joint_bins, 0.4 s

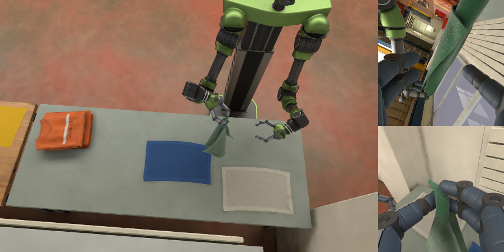R joints 26 39 116 99 -108 76, 607 -229 1393, 75 59 -29, 62 -79 -1, 0, tips 0 -5 141, 12 7 144, -12 7 144. L joints -3 17 115 46 -78 -114, 569 -18 1221, -3 -99 -17, 93 4 -37, 50, tips 0 34 145, 12 -33 147, -12 -33 147. Torso joints 693. Base. Camera 1185 -385 2599, -40 -2 -91, -8 100 2

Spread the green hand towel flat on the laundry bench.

126 129 121 136 124 119 0 128 128 128 128 128 128 128 128 128 124 129 132 122 136 77 103 128 128 128 128 128 128 128 128 128 128 128 128 128
